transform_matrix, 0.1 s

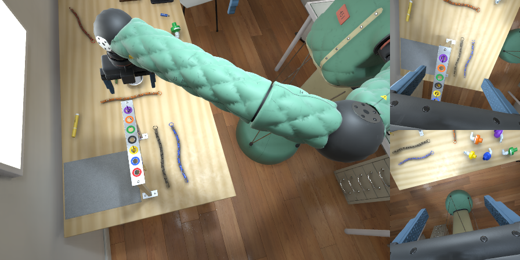R 638 -67 594, 0 0 -100, 0 -100 0, 110. L 962 132 481, 1 0 -100, -100 -1 -1, 109. Camera 906 530 1069, -15 -35 -92, -97 22 8
right matrix: 1.000 0.000 -0.001 0.638 0.000 -1.000 -0.001 -0.067 -0.001 0.001 -1.000 0.594; gripper: 0.110
left matrix: 0.009 -1.000 0.007 0.962 -1.000 -0.009 0.001 0.132 -0.001 -0.007 -1.000 0.481; gripper: 0.109

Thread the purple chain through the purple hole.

right matrix: 1.000 0.000 -0.001 0.638 0.000 -1.000 -0.002 -0.067 -0.001 0.002 -1.000 0.594
left matrix: 0.008 -1.000 0.003 0.951 -1.000 -0.008 0.001 0.131 -0.001 -0.003 -1.000 0.492; gripper: 0.110
